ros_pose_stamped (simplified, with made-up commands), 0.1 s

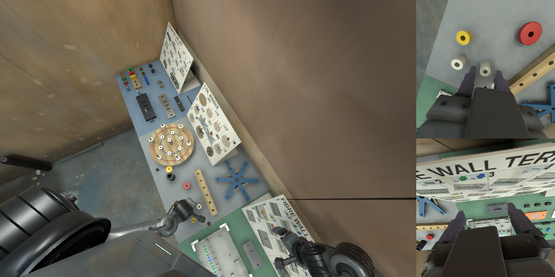R 221 -325 227, 0 0 -100, -50 -87 0, 94. L 127 99 62, 1 0 -100, 99 -17 1, 43. Base. Head 29 68. Camera 210 27 969, 33 18 -93, 48 -88 0
right_pose: {position: {x: 0.2208, y: -0.3249, z: 0.2269}, orientation: {x: 0.966, y: -0.259, z: 0.001, w: 0.001}}
right_gripper: {position: 0.0940}
left_pose: {position: {x: 0.1267, y: 0.0993, z: 0.0617}, orientation: {x: 0.764, y: 0.645, z: 0.004, w: 0.002}}
left_gripper: {position: 0.0425}
base: {forward: 0.0000, left: 0.0000, turn_left: 0.000}
head: {pan: 0.504, tilt: 1.185}

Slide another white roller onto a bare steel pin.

right_pose: {position: {x: 0.2208, y: -0.3247, z: 0.2269}, orientation: {x: 0.966, y: -0.259, z: 0.001, w: 0.001}}
left_pose: {position: {x: 0.1267, y: 0.0996, z: 0.0563}, orientation: {x: 0.764, y: 0.645, z: 0.003, w: 0.002}}
head: {pan: 0.502, tilt: 1.185}
